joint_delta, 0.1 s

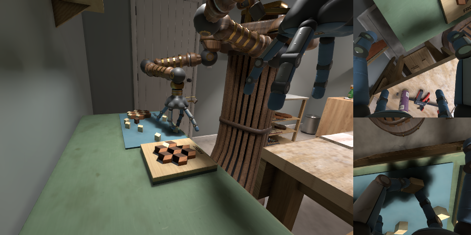R joints 38 81 -102 128 75 -86 69, 489 -69 52, 0 0 -100, 93 37 0, 24, tips 0 -21 178, 135 0 166, 0 22 178, -135 0 166. L joints -19 102 81 96 -103 -98 12, 633 528 334, 0 0 -100, 0 -100 0, 195, tips 0 110 179, 110 0 179, 0 -110 179, -110 0 179. Torso joints 297. Base. Camera 1018 635 377, -58 -76 -30, -80 59 4

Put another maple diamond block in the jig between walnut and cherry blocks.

R500511523507523488503485t500510495i492500505m500485492r508500505
